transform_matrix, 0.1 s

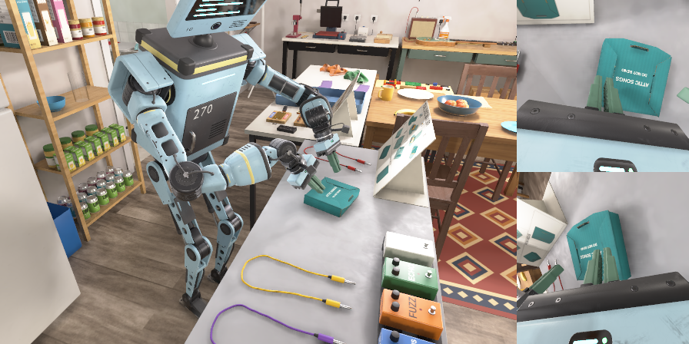R 555 35 89, 47 47 -75, -1 -84 -54, 5. L 543 188 94, 50 0 -87, 0 -100 1, 6. Base. Camera 964 -875 716, -51 70 -50, 80 60 0
right matrix: 0.883 -0.014 0.469 0.555 -0.265 -0.841 0.472 0.035 0.387 -0.541 -0.746 0.089; gripper: 0.005
left matrix: 0.868 0.000 0.496 0.543 0.003 -1.000 -0.004 0.188 0.496 0.005 -0.868 0.094; gripper: 0.006
base: 0.000 0.000 0.000

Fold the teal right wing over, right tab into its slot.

right matrix: 0.874 -0.003 0.486 0.544 -0.236 -0.877 0.418 0.026 0.425 -0.480 -0.768 0.098; gripper: 0.045
left matrix: 0.865 0.000 0.502 0.538 0.025 -0.999 -0.043 0.196 0.501 0.049 -0.864 0.099; gripper: 0.046
